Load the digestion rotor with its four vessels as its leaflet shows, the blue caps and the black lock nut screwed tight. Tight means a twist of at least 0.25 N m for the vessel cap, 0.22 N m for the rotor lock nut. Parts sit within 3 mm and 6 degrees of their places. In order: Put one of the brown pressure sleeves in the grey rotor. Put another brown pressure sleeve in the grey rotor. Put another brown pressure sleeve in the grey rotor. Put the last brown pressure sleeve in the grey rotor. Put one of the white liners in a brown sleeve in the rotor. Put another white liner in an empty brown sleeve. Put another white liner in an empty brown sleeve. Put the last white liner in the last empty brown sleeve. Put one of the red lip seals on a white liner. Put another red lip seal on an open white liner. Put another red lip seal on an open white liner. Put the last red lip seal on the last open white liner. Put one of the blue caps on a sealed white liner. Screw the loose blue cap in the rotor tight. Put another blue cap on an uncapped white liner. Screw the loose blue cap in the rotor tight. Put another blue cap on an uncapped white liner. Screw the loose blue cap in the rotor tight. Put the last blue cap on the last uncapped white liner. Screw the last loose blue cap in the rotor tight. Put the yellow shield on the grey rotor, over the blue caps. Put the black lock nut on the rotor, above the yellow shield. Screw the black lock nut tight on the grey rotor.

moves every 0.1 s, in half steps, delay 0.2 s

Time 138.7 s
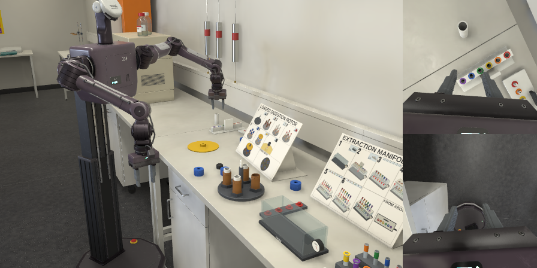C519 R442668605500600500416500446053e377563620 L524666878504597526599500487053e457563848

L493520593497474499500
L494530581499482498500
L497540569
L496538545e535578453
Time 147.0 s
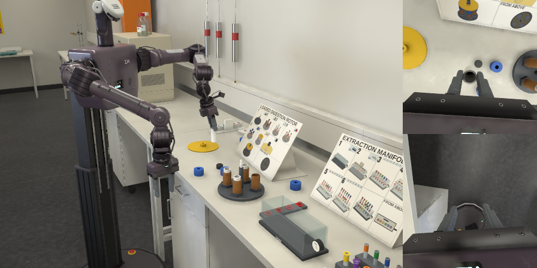C519 R466668579500600500423500437053e400563586 L515652720523597509538500408028e492566783

B546457529
B547456530
B548455531
B549454531
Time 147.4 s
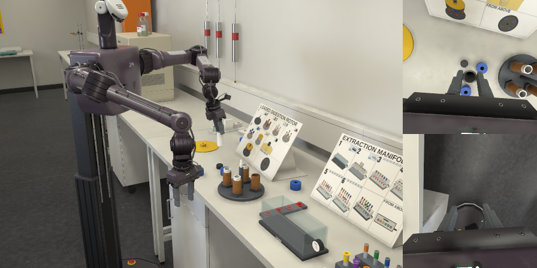C519 R489668558500600500430500429053e420563563 L523652703522597511547500412028e494566767

B550454531
B550454531
B549454531
B548455531
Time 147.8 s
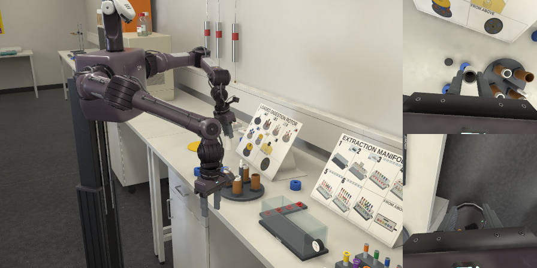C519 R510668543500600500436500423053e444562539 L532652691521597513555500416028e498566749

B546457530
B545458528
B543459527
B541461526
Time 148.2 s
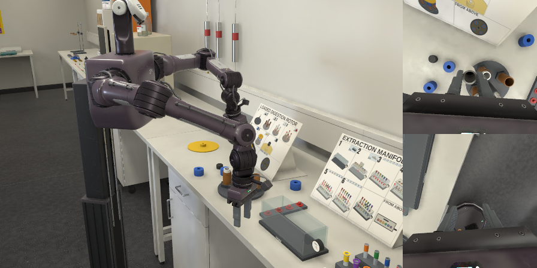C519 R534668529500600500443500418053e469562518 L543652678519597515562500422028e504566733

B538464524
B534467522
B531470520
B528474518
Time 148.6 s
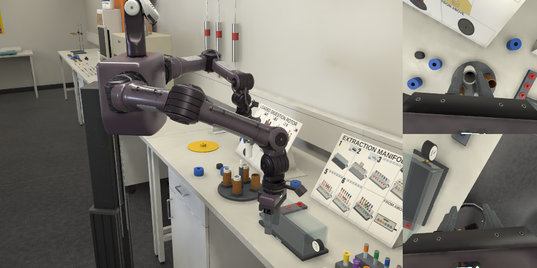C519 R557668518499600500450500413053e490562503 L553652666518597517568500427028e509566720

B524478515
B520481513
B516485510
B511489507
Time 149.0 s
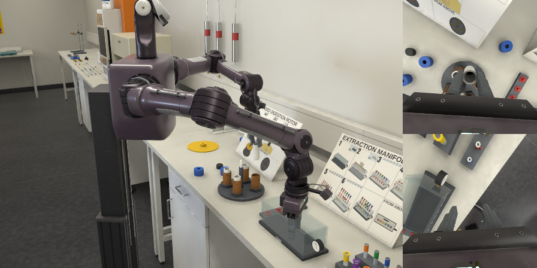C519 R569668513500600500454500411053e505562495 L559652662517597517571500430028e513566712

B506493504
hold
hold
hold
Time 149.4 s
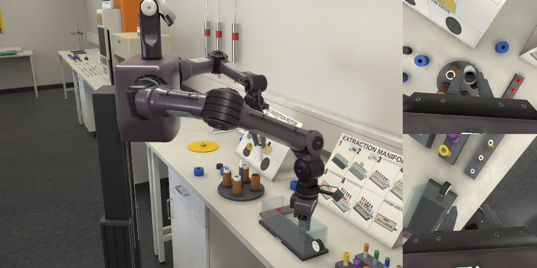C519 R573668511500600500455500411053e509562492 L561652660517597518572500431028e514566710

hold
hold
hold
hold
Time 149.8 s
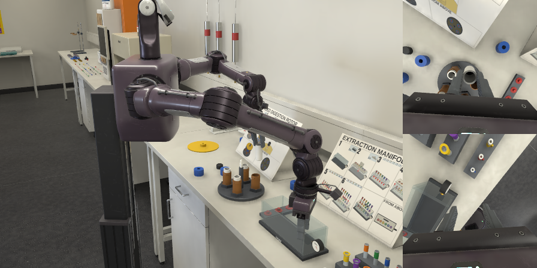C519 R573668512500600500455500411053e509562492 L561652660517597517572500431028e514566710

hold
hold
hold
L495500491500514500500e504494496
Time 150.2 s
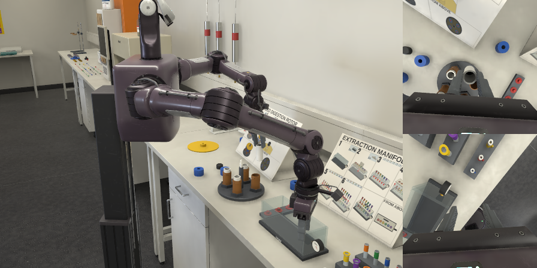C519 R573668512500600500455500411053e509562492 L561652660517597518572500431028e514566710

L494502483500528500500e503480496
L489504474500544500500e503482496
L485506465500556500500e498490501
L483506462500562500500
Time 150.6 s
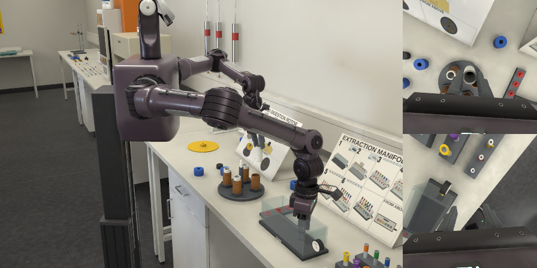C519 R573668512500600500455500411053e509562492 L560653657520597514557500418028e514563710

L482508460500568500500
L484510459497570499500
L486516462498568501500
L488522472500562500500
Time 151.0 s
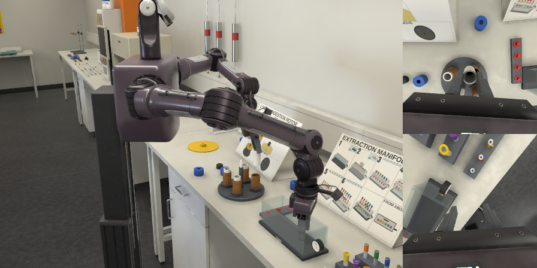C519 R573668512500600500455500411053e509563492 L556655648524597502510500401028e513564711

L493526486500552500500
L495524494500536500500
L495518498499522498500
L496508500499510498500
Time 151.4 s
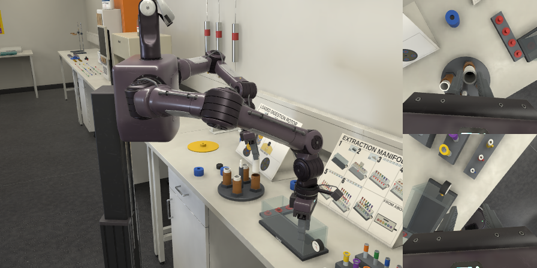C519 R573668512500600500455500411053e509563492 L555660644523597493472500404028e511566712

hold
hold
L498498501500500500500
hold
hold
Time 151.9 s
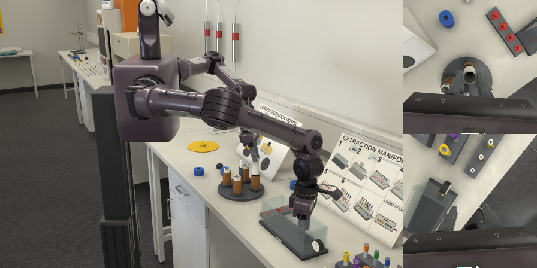C519 R573668512500600500455500411053e509563492 L555661644523597492467500406028e511567713

L498500501
L498502501
L498504501
L498504501
L498506501
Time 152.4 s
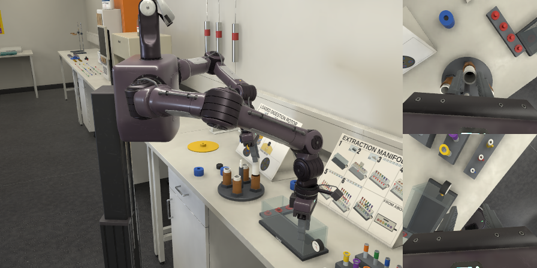C519 R573668512500600500455500411053e509563492 L555662644523597492467500406028e511567713

L498510501e511498495
L498512501
L497514499
L496522500
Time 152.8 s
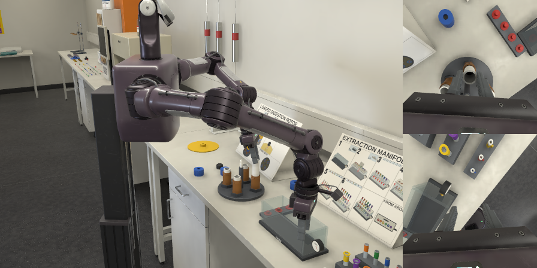C519 R573668512500600500455500411053e509563492 L555664644523597492467500406028e511567713

L498528501
L498530501
L498530501
L497530499
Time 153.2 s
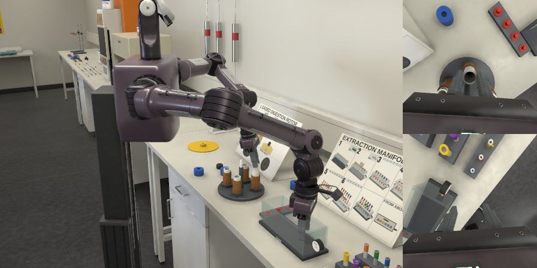C519 R573668512500600500455500411053e509563492 L555670644523597492467500406028e512570712

L497528499
L496522500
L498514501500500500516
L498506501
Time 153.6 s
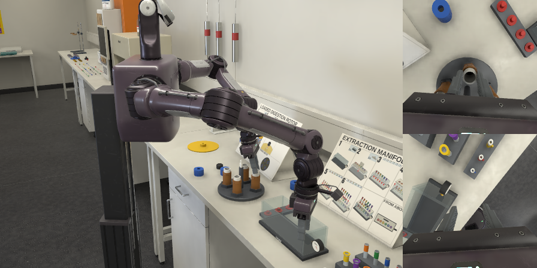C519 R573668512500600500455500411053e509563492 L555676644523597492467500406028e514572710

hold
hold
hold
hold
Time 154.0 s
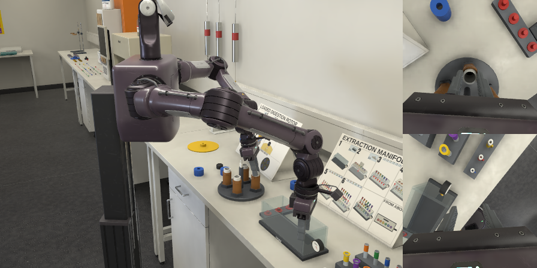C519 R573668512500600500455500411053e509563492 L555678644523597492467500406031e514573710

hold
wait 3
L499498498
L500500496
hold
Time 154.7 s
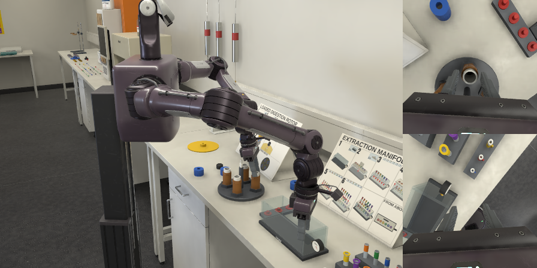C519 R573668512500600500455500411053e509563492 L555678644523597492467500406044e514573710

hold
L498498501
L498496501500500500490
L498482501500502500500
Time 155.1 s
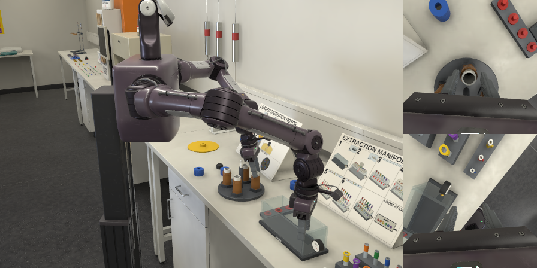C519 R573668512500600500455500411053e509563492 L556678644523597492467500406044e514573710

L499468498500506500500
L514468484502522504500
L537480466504542507500e542482463
L553502451505556509500e560490436
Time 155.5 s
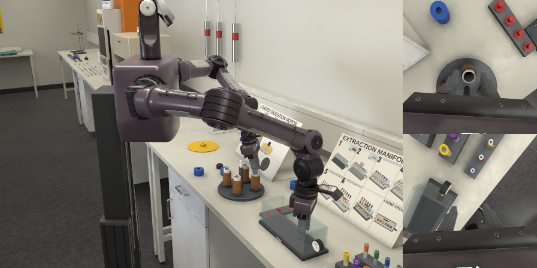C519 R572668512500600500455500411053e509563492 L557673642521597491460500408036e515571710

L563522443507562510500e570498413
L564532441509564509500
L558530437508566507500
L531526428509566504500
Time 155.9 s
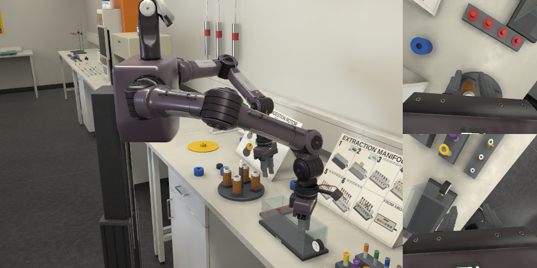C519 R573668512500600500455500411053e509563492 L571677631509599489424500435034e528570692

L505522417510564502500
L491518411510564502500
L484518412512564501500
L486524424511558499500
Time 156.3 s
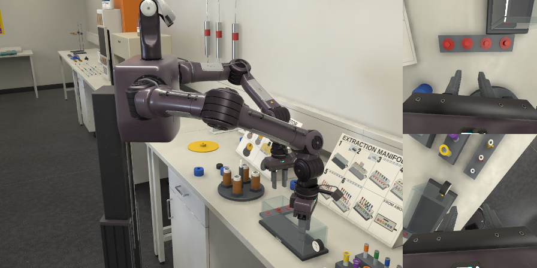C519 R573668512500600500455500411053e509563492 L574682613501600493402499480034e537572669

L487530439509548500500
L491530464504528500500
L495526485502510499500
L497516499499502498500
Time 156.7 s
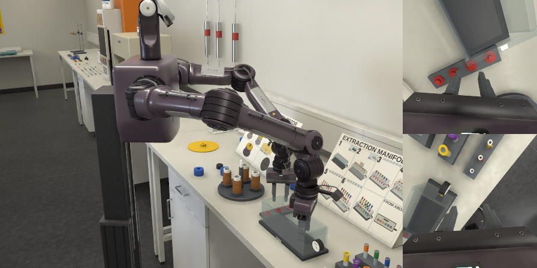C519 R573668511500600500455500411053e509563492 L572689598499600500401499515034e538575650

hold
hold
hold
L497510504
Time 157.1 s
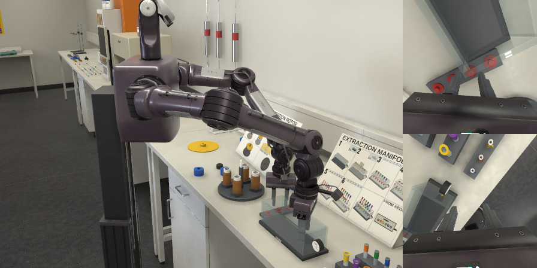C519 R573668512500600500455500411053e509563492 L572691598500600500401500516034e538576649

L495522507
L495524507
L496520504
L497510504
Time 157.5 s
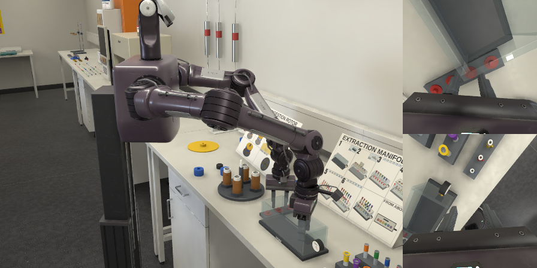C519 R573668511500600500455500411053e509563492 L572695599500600500401500516034e538579648

L497502504
hold
L496500502500500500466
hold
L497498504
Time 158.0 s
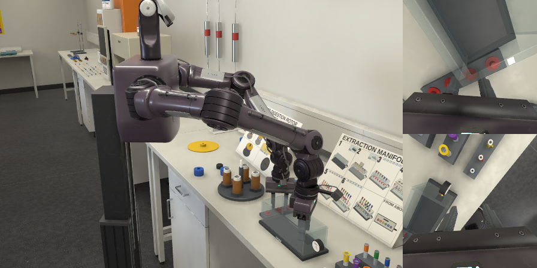C519 R573668511500600500455500411053e509563492 L572696599500600500401500516034e538580648

hold
hold
hold
hold
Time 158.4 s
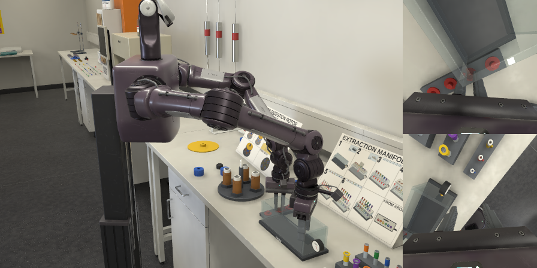C519 R573668511500600500455500411053e509563492 L572696599500600500401500516012e538580648

hold
R496490502 L496488504
R496474502 L492470506500498500500
R497466504 L481452521500496500500
R497466504 L463444541500494500500
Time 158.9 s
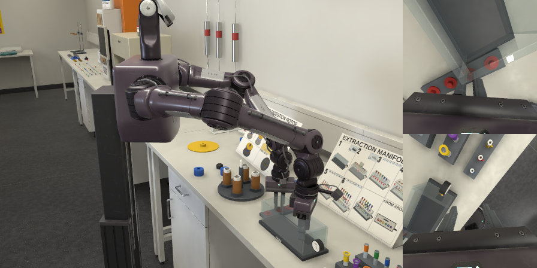C519 R573666511500600500455500411053e509561492 L571694599500600500401500516011e538578649

R495476503 L447446558500490500500
R497486504 L436450568500490500500
L430452571500490500500
L429454572501490502500
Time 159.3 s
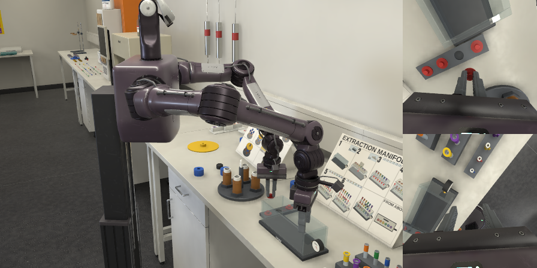C519 R573661512500600500455500411053e508559491 L559681612501600500400501509011e538568667

L429454572501488502500e473462581
L430452569501488502500
L430452569501490502500
L429456572501490502500e448498591
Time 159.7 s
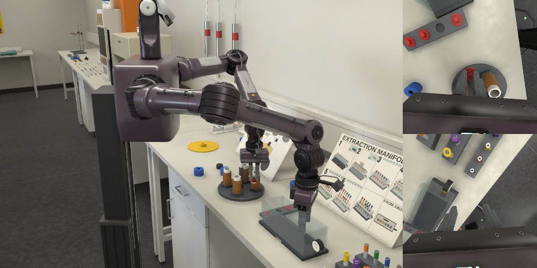C519 R573661512500600500455500411053e508559491 L546672625500600500400500501011e532560686

L432466579500490500500
L438484590500490500500
L446504588501490502500e422524584
L454520577501490502500e423536570
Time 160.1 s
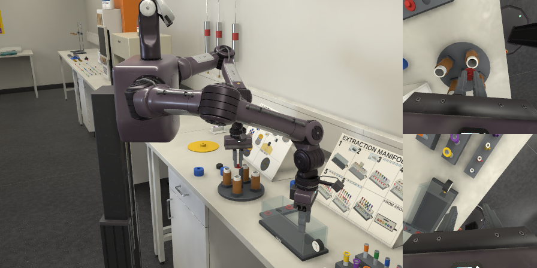C519 R573661512500600500455500411053e508559491 L531664643501600500400500493011e517560707

L466528557e446528543
Re504502504 L481530530500498500500e471526522
L492524511e490520507
Le500510500
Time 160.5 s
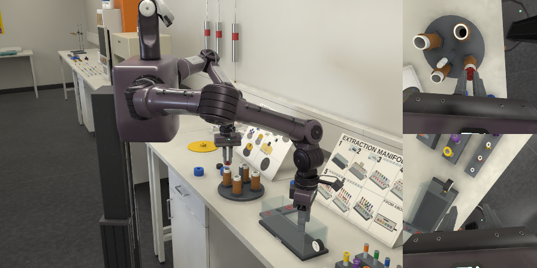C519 R573660512500600500455500411053e508559491 L524671656500600500401499488011e504567718

hold
L498498501
hold
hold
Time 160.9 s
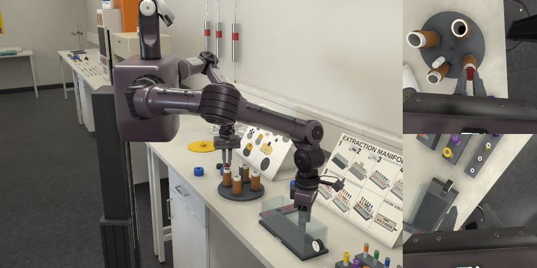C519 R573661512500600500455500411053e508559491 L524672656500600500401500489011e503568718

hold
hold
R498500496
hold
hold
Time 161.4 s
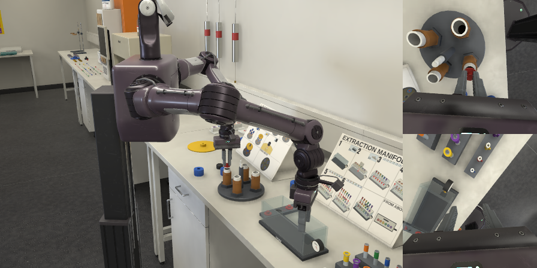C519 R573661512500600500455500411053e508559491 L524672656500600500401500488011e503568718

hold
hold
L497500499
L499502498
L499504498
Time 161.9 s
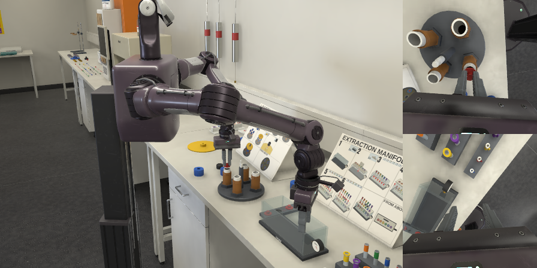C519 R573661511500600500455500411053e508559491 L524672656500600500401500489011e503568718

L497506499
L498508501
L498508501
L496508502
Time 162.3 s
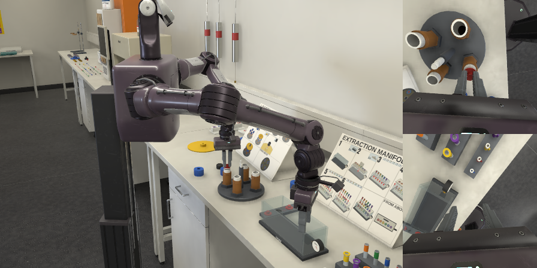C519 R573661511500600500455500411053e508559491 L524673655500600500401500489011e504569718

L496506500500500500517
L497502499
hold
hold
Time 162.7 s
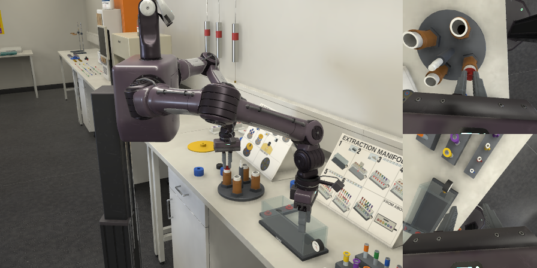C519 R573661511500600500455500411053e508559491 L524675655500600500401500489014e505569717

hold
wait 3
L497480499500498500506
L497462490
L498460461502496499500
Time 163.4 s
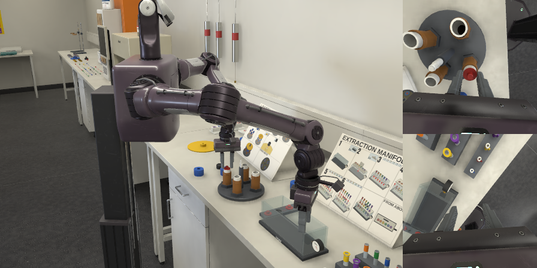C519 R573661511500600500455500411053e508559491 L524673655499600500401499488028e504569718

L499470427502492499500
L502486402500490500500
L505500394500490500500
L513514397500490500500e582510396
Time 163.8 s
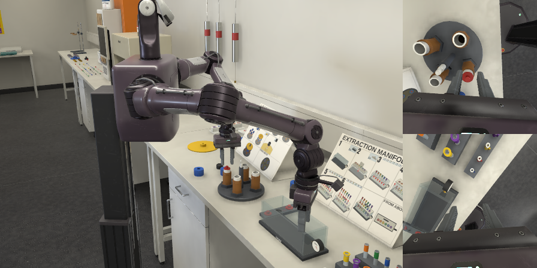C519 R573661512500600500455500411053e508559491 L525667641500600500401500483034e517567708

L527524403500488500500
L548530418500488500500
L563536430497490499500
L572536434497490499500
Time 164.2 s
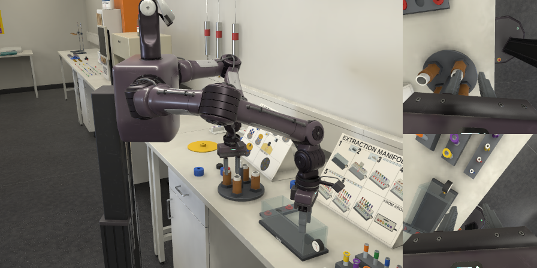C519 R573661511500600500455500411053e508559491 L530671622500600501403500475034e532571686

L572532434499490498500
L572532430499490498500
L570534431499490498500
L562538440499490498500
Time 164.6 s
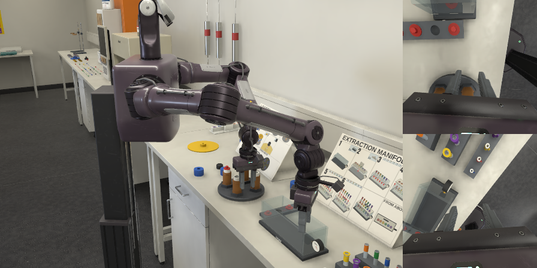C519 R573661511500600500455500411053e508559491 L546679607500600500405500468034e537576669

L550540452499492498500
L530536471
L514530488499498498500
L504516498
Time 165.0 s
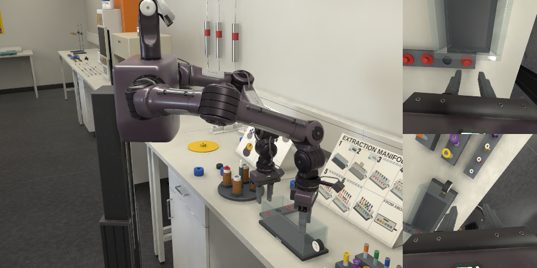C519 R573661511500600500455500411053e508559491 L559688593499600500408500462034e537583655

L499504503
hold
hold
hold
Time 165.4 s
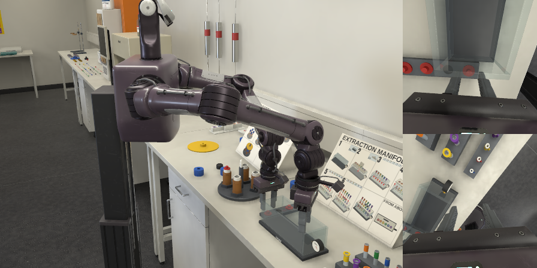C519 R573661511500600500455500411053e508559491 L560691593500600500408500461034e537584653

hold
L498500505
hold
hold
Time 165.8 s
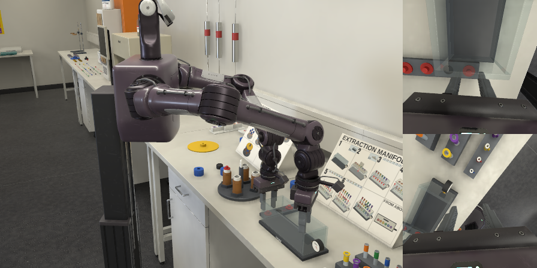C519 R573661511500600500455500411053e508559491 L560691593500600500408500461034e537584653

hold
L498510505
L499522507
L498524505
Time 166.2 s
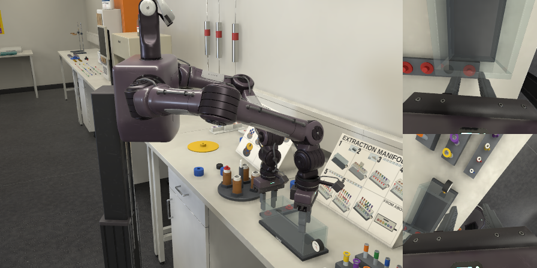C519 R573661511500600500455500411053e508559491 L560692593500600500408500461034e537584653

L497520504
L496512502
R496498502
hold
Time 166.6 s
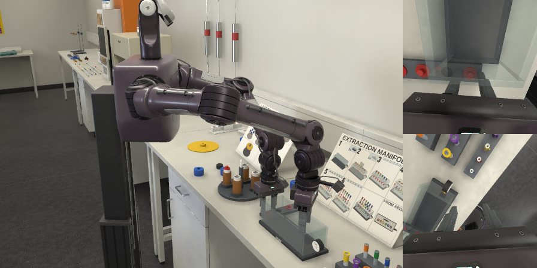C519 R573661511500600500455500411053e508559491 L560696594500600500408500461034e536587652

L497498504500500500466
hold
hold
hold
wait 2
